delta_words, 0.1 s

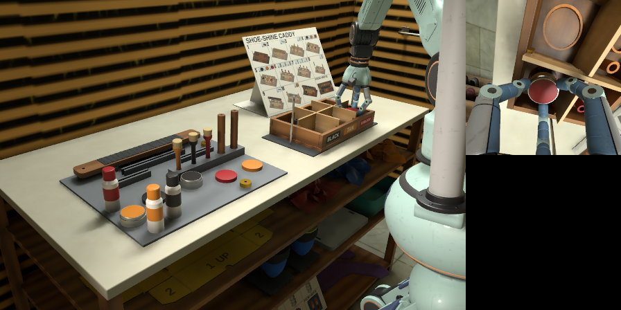R 413 462 1366, 0 100 0, -57 -1 82, 47, tips 0 -32 146, 27 16 146, -27 16 146. Base. Camera 527, 1 43 91, 100 -2 0

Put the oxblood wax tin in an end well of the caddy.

R down 4 close 15t500505498i493496498m507496498 B500500500
